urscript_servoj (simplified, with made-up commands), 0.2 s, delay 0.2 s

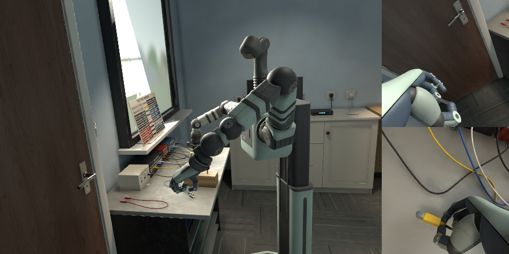R joints 105 95 53 98 60 -1 -26, 310 -466 37, -19 61 -77, 45 -64 -62, 0, tips 14 29 90, 17 44 92, 6 37 55, -8 36 49. L joints 169 34 -23 107 -7 -26 -39, 477 381 306, -3 -17 -99, -99 16 0, 13, tips 14 -21 91, 14 -58 92, 6 -37 62, -8 -34 56. Torso joints 734. Base. Camera 552 1208 739, -13 -96 -25, -98 16 -8
right: servoj([1.8301, 1.6594, 0.9198, 1.7125, 1.0556, -0.0172, -0.4524])
right: rq_move(255)
right: set_thumb([0.014, 0.029, 0.090])
right: set_index([0.017, 0.044, 0.092])
right: set_middle([0.006, 0.037, 0.055])
right: set_ring([-0.008, 0.036, 0.049])
left: servoj([2.9471, 0.5926, -0.3931, 1.8709, -0.1218, -0.4471, -0.6754])
left: rq_move(212)
left: set_thumb([0.014, -0.021, 0.091])
left: set_index([0.014, -0.058, 0.092])
left: set_middle([0.006, -0.037, 0.062])
left: set_ring([-0.008, -0.034, 0.056])
set_torso([0.734])
set_base([0.000, 0.000, 0.0000])

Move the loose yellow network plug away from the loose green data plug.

right: servoj([1.7291, 1.2635, 0.8430, 1.3983, 1.2415, -0.3763, -0.0983])
right: set_thumb([0.015, 0.033, 0.089])
right: set_index([0.017, 0.041, 0.091])
right: set_middle([0.006, 0.038, 0.054])
right: set_ring([-0.009, 0.036, 0.048])
left: servoj([2.9502, 0.5924, -0.3952, 1.8732, -0.1220, -0.4471, -0.6762])
left: rq_move(211)
left: set_middle([0.006, -0.036, 0.062])
left: set_ring([-0.009, -0.034, 0.056])
set_base([0.000, 0.000, 0.0001])
